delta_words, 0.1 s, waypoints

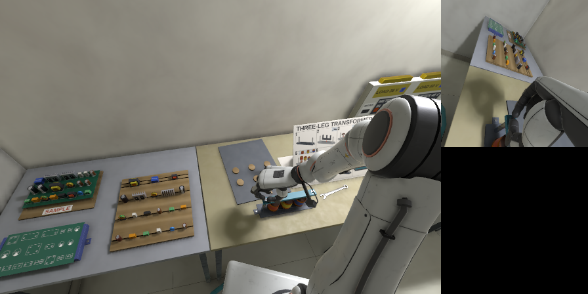R 189 761 413, -3 100 0, -95 -3 32, 0, tips 24 52 155, 26 78 157, 9 62 97, -14 59 86, -30 57 78. Base. Camera 859, 0 73 68, 100 0 0

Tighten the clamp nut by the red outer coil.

R right 1 cw 13t502513494i502488494m500500498r500501498l500501499 B500500500
